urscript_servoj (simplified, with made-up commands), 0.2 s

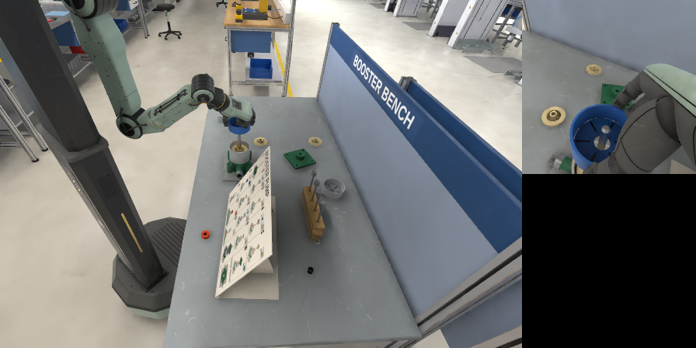R joints 63 -4 132 32 -96 0, 384 -264 243, 27 32 -91, 75 -66 -1, 57, tips 20 4 149, 19 108 150, 8 54 76, -14 52 67. Torso joints 781. Base. Camera -272 -892 808, 58 44 -68, 64 -77 4
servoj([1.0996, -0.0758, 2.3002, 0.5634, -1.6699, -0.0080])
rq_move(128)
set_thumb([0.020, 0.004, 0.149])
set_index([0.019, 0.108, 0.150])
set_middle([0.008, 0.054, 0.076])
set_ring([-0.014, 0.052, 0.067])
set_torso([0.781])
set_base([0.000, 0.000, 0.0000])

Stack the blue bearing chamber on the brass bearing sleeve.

servoj([1.1043, -0.1271, 2.2308, 0.5667, -1.5626, -0.0776])
rq_move(162)
set_thumb([0.022, 0.030, 0.148])
set_index([0.021, 0.081, 0.149])
set_base([0.000, 0.000, 0.0002])
